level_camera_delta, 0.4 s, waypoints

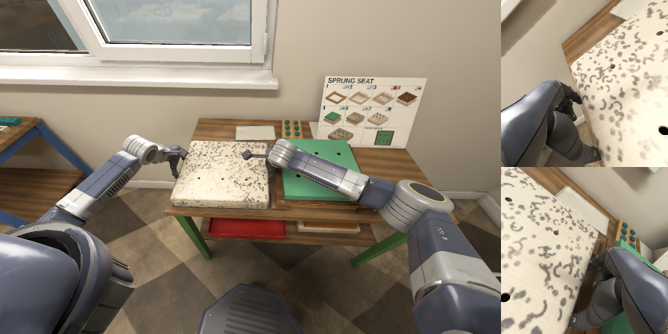R 75 567 462, -2 100 1, 5 -1 100, 54, tips 11 -1 124, 13 94 125, 6 43 74, -10 40 66, -21 39 59. L -281 565 476, 2 100 0, -3 0 -100, 54, tips 11 0 124, 12 -94 125, 6 -44 75, -10 -40 66, -21 -39 60. Base. Head 11 50. Camera 611, 0 77 64, 100 0 0

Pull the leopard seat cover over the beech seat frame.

R494459500500499501501t508500500i504500500m500500500r500500500l500500500 L507460500500501499501t508501501i505500501m500500500r500500500l500500501 B500500500
